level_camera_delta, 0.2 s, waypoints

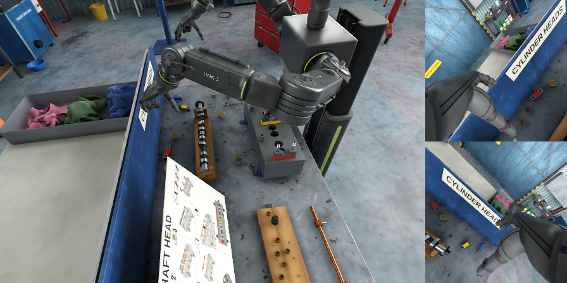R -128 407 961, 0 100 0, -100 0 -7, 81, tips 13 -11 103, 20 89 104, 5 90 105, -8 34 56, -18 32 50. L -200 449 573, 0 100 0, 98 0 -18, 81, tips 13 11 103, 20 -89 104, 5 -89 105, -8 -34 56, -18 -33 50. Base. Camera 773, -6 73 68, 100 9 0

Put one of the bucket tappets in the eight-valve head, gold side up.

R489528480500497500487t500511501i500486501m500489500r500500500l500500500 L493534499500483500487t500489501i500514501m500511500r500500500l500500500 B500500500
